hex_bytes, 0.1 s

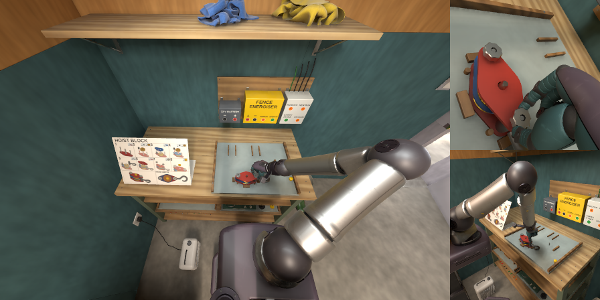R 183 780 442, -1 100 0, -62 0 78, 9, tips 13 30 124, 16 64 126, 7 44 69, -10 40 61, -21 39 55. Base. Camera 866, 0 78 63, 100 0 0

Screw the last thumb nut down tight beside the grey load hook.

8008008008017F99D0FFF8008008008008008008018017E98018007F0800800800800800800
